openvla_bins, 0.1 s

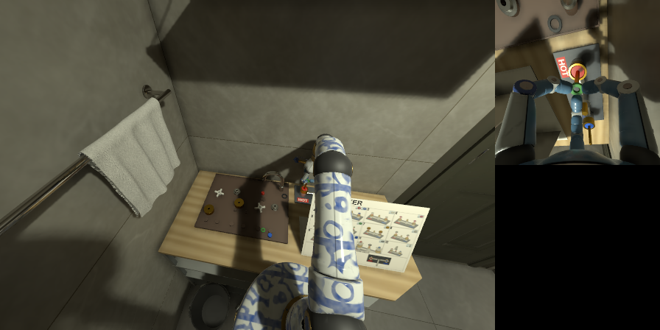R 319 84 916, -6 72 69, 78 -40 48, 16, tips 0 -17 132, 14 8 132, -14 6 132. Base. Camera 834, 0 -71 -71

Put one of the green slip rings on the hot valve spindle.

128 131 130 128 128 128 1 128 128 128 128 128 128 128 128 128 128 128 128
